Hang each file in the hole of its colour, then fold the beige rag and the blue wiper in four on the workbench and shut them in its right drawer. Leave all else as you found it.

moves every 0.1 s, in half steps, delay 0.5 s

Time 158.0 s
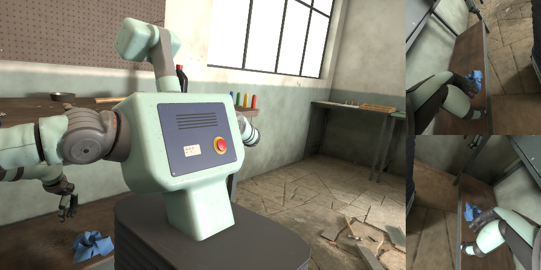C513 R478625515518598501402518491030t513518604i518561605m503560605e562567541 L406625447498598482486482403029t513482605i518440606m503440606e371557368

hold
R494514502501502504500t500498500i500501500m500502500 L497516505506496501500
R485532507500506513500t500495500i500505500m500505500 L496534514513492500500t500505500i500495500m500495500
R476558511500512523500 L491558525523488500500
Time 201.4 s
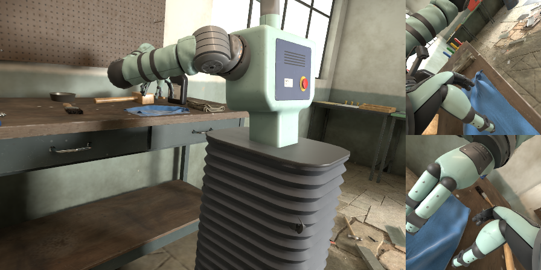C513 R447538573497600497424496435076t512495604i518584605m503583605e535498575 L463538556503600503436504423076t513505604i518417605m503416605e442511469

L503500500
hold
hold
Rt501500500
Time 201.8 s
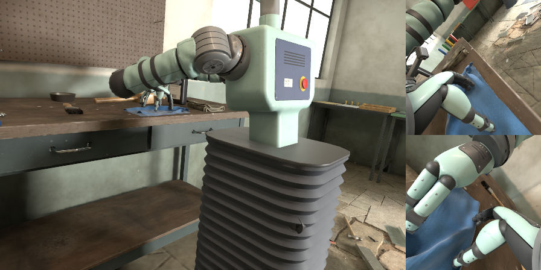C513 R447547573497600497424496435076t512495604i518584605m503583605e535502574 L463547556503600503436504423076t513505604i518417605m503416605e443516467

R503498500 L503498500
R504500499 L503500500
L503502500
R503500500 L503502500
Rt499500500 L503502500
Rt499503500i500497500m500498500 L503502500t500497500i500503500m500503500
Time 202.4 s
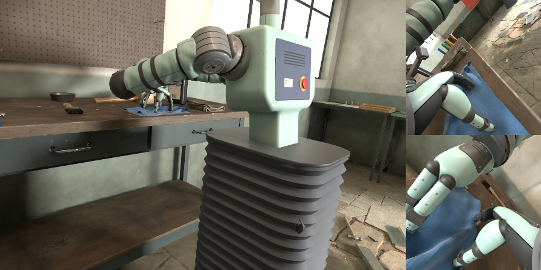C513 R447548573497600497424496435076t513495605i518584605m503583605e535503574 L463548556503600503436504423076t513505604i518417605m503416605e443517467

R503500498t499506500i500495500m500496500 L503502500t500495500i500505500m500505500
Rm500496500 Lt500494500
R503500500t500504501m500499500 L503502500t500494501m500501500
Rt501512501i499493501m500496500 Lt501485502i499507501m500504500
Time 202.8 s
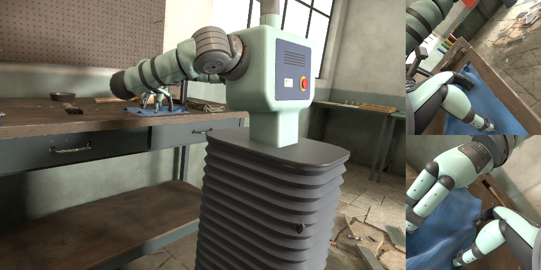C513 R447548573497600497424496435077t513494604i518584605m503583605e535503573 L463549556503600503436504423077t513506604i518417605m503416605e444517467

R503500500t501520501i499488501m500493500 Lt501478501i499512501m500507500
Rt501521499i499488500 L501502502502500499500t501478501
Rm500495500 L501504502t501484500
R502504499t501513498i500493499m500493499 Lt501486498i500506498m500505499
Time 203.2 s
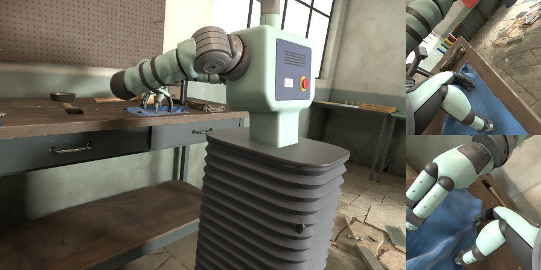C513 R447549573497600497424496435068t512498604i518579605m503580605e534503573 L463549556502600503436504423070t512504604i518422605m503421605e444517467

Rt500509498i500492499m500490499 L503504500i500506498m500507499
Rt500504499i501494499 L503502500t501492499i500505499m500507500
Rm500494500 Li500503500m500507500
Rm500496500 L503502500t500499500
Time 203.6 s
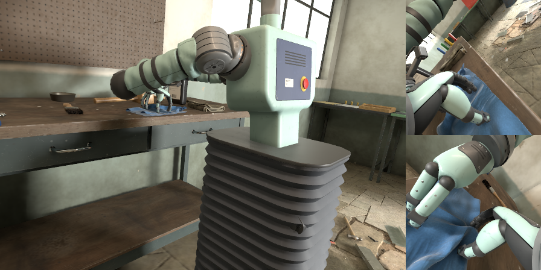C513 R447549573497600498424496435042t513516605i517567606m503573605e534503573 L463548556502600503436504423046t512489605i517433606m503427605e444517468

Rt500497501i500501500m500499500 Lt500502500i501500500m500501500
Rt500493501i500505500m500503500 Lt500505500i501496500m500498500
Rt500490502i500508501m500505501 Lt500508501i500494501m500496501
Rt500489501 Lt500508501i500494501
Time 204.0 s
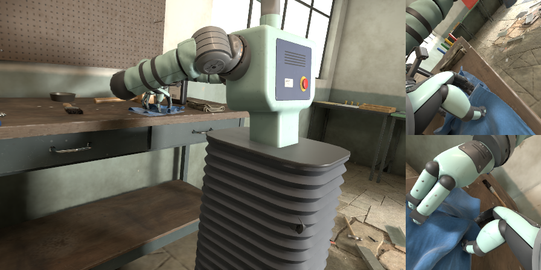C513 R447549572497600497424496435027t513522603i518559605m504564605e534503573 L463549556503600503436504423031t513481604i517439605m503435605e444517467

Rt499489501 Lt500509501
Rt499489501m500501500 Lt500509501m500499500
Lt500509500
Rt500492500
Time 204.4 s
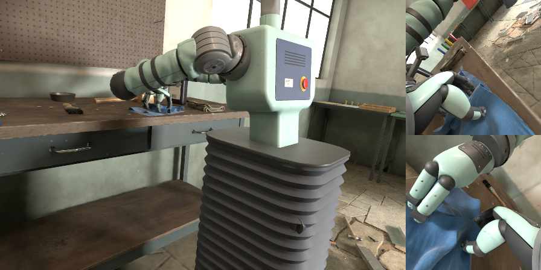C513 R447549572497600497424496435032t513520604i518563605m504565605e534503573 L463549556503600504436504423034t513482604i518436605m503435605e444517467

L500504500t500507500
Rt501500500i500497500m500497500 Lt500499500i500503499m500503499
Rt501504500i500495500m500495500 Lt500495501i500505500m500505500
Rt501505500m500495500 Lt500495500
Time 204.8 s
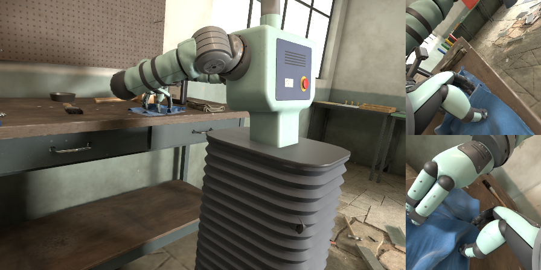C513 R447549572497600497424496435043t512512605i518567606m503567606e534503573 L464549556503600504436504423042t512487605i518433606m503433606e444517467

Lt500495500i500503500
Rt500505500 Lt500499500
Lt501491499i500506499m500503499
Ri500496500m500498500 Lt501484497i500510497m500505498
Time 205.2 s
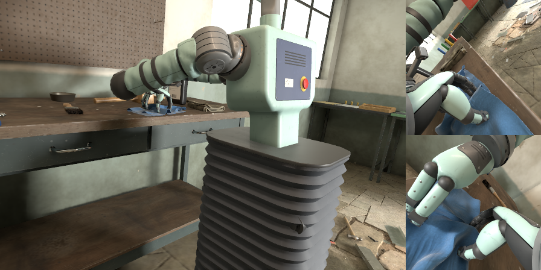C513 R447549572497600497424496435043t512510604i518565606m504565605e534503573 L463549556503600503436504423041t513489604i518435605m503435605e444517467

Rt501511499i500491498m500495499 Lt502479496i500513497m500507498
Rt502519497i499487497m500493498 Lt501485497
Rt502519496i499488497m500493498 Lt500495499i500503500m500503500
R503502500t501510498i500494499m500495499 L503500500t499502501i500500501m500502501
Rt500501500i500498500m500497500 L503502500t499505502i500498502
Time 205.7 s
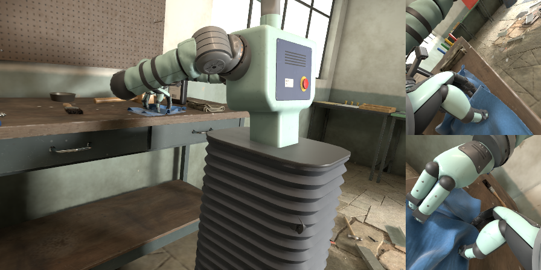C513 R447549572497600498424496435038t512512604i518562606m504562605e534503573 L463549556502600503436504423033t513485604i518440605m503439605e444517467

R504500499t499497501i500500501m500499501 Lt499505502
R503502500t499496501i500501501m500499501 Lt499505502m500501501
Rt499496501 Lm500502501
L502506499
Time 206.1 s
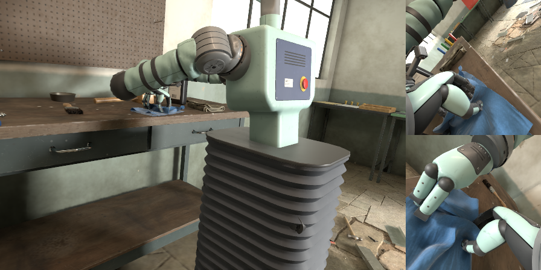C513 R447549573497600497424496435012t514528602i517550603m504555604e534503573 L463549556503600504436505423010t514470602i518450603m503445604e444518467

Rt500496502i500501501 Lt500504501m500501500
R504504502i500502501m500501501 L500506500t500505501i500498501
Rt499498502m500499501 Lt500503502i500499501m500502500
R504504502m500501500 L500504500t500502501m500501500
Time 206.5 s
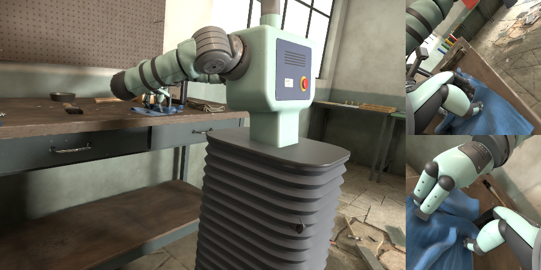C513 R447549572497600497424495435012t513527602i517549604m504553604e534503573 L463549556503600504436505423011t513471603i518450604m503445605e444518467

Rt500504499i500497499m500498499 Lt500494499i500504499m500503499
R501504502t501511496i500491497m500495498 Lt501487496i500509497m500506498
R501502502t502515495i500489496m500494498 Lt501485495i500510496m500507498
hold
R504500502m500496499 L502504499t501489496i499508497m500503499
R504502502t501510496i499492497 Lt501489496i499509497m500503499
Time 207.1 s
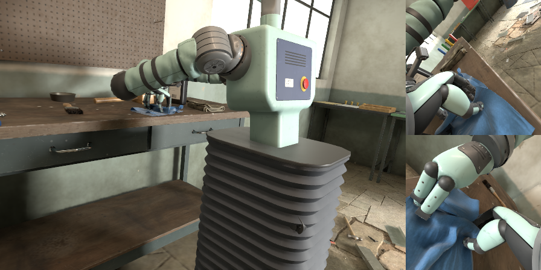C513 R447549572497600497424496435012t513527604i517551605m504553605e534503573 L464549556503600504436505423010t513471603i518450605m503447605e444518467

Rt501511496i499491497m500496499 Lt501488496
R503502500m500496499
Li499510496m501503499
Rt501512496i499490497m500495499 Lt501487495
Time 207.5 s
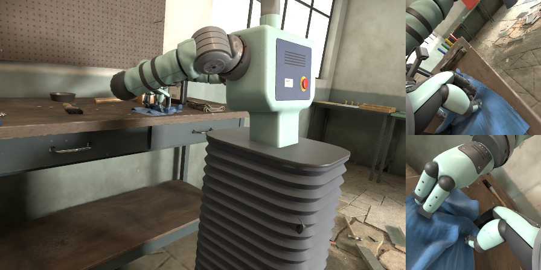C513 R447549572497600497424496435002t513533602i518547603m504549604e534503573 L463549556503600504436505423001t514466602i518453604m503453603e444518467

Rm500495498 Li499511496m500504499
hold
Rt502514495i500490496m501494498
Ri500489496 Lt501488496i499510497m500503499
L500504500t500496499i500503499m500497500
Rt502515494 L499504498t500508501i500493500m500491501
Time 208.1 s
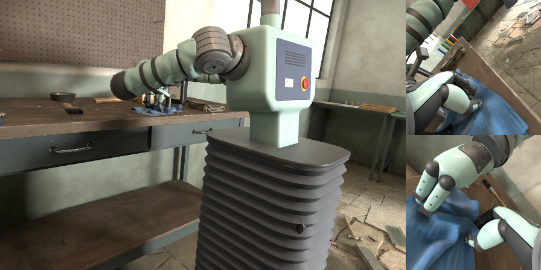C513 R447549572496600497424495435002t513533603i517546604m503548605e534503573 L463549556503600504436505423000t513466603i518453604m504454604e444518467

Rm500494497 L498504497t500513501i501489500m500488501
Ri500489495 L498504497t499515502i500488501m500490501
L498502497t499516502i500489501m500493501
L498502497t499514502i500493501m501495501
L498498497t500519501i500489500m500493500
L498494497t500525499i500489500m500489500
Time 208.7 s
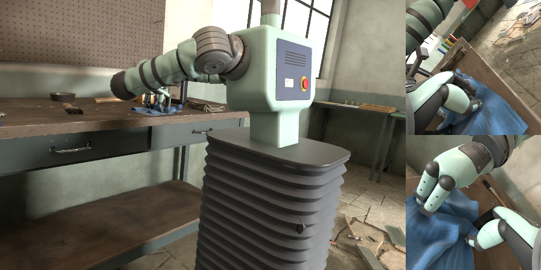C513 R447549572496600497424495435001t513533603i517545605m504547605e534503573 L463549556503600504436505423005t513467603i517451604m503449604e444518467

L502486499t500525498m500489500
L505480503t500518497
L508482507t500499500
L510486510498500501500t500491502
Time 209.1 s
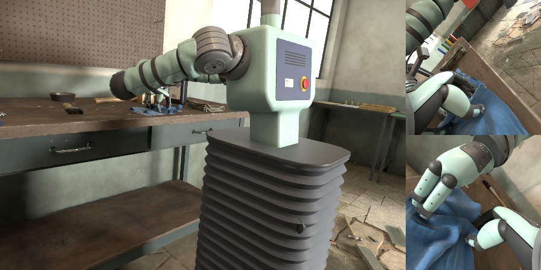C513 R447549572496600497424495435001t513533603i519545605m503547605e534503573 L463549555503600504436505423027t513479604i518438605m503440606e443517466

L511492514497500502500t500489502
L512496516497500502500t500493501
L515498516497500502500
L514500514
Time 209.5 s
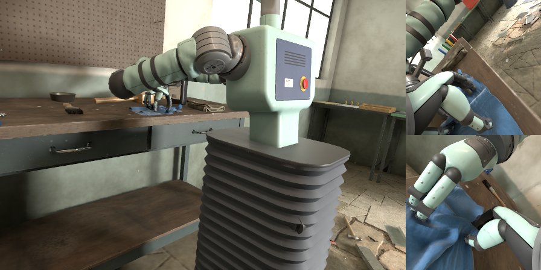C513 R447549572497600497424495435001t513533603i519545605m503547605e534503573 L463546555503600504436505423064t513505603i518428605m503429606e443516467

L510504513498500501500
L507510509498500501500
L504514505
L504512502
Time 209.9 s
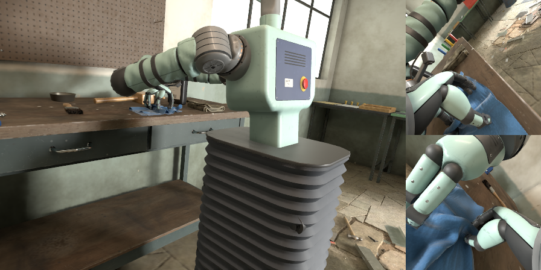C513 R447549572497600497424495435001t513533603i519545605m503547605e534503573 L465545558501600502436502423053t512494605i518428605m504428606e444514471

L503506500
hold
hold
hold
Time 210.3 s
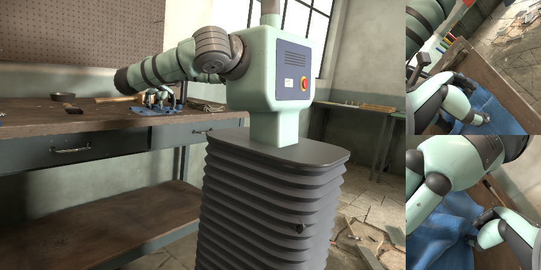C513 R447549572496600497424495435001t513533603i519545605m503547605e534503573 L467547561500600500436501423052t513493605i518428605m504428606e445515473

hold
hold
L501498502
hold
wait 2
